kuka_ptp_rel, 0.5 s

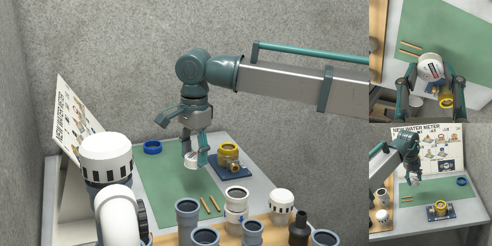R joints 36 95 151 153 1 -95 -59, 671 -440 117, 1 1 -100, 39 -92 -1, 47. Torso joints 592. Camera 924 369 594, -25 -87 -42, -96 28 -1

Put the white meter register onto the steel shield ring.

PTP_REL {A1 8.61, A2 0.04, A3 -9.2, A4 -9.2, A5 -0.16, A6 0.12, A7 -39.57}
GRIP(43.2)
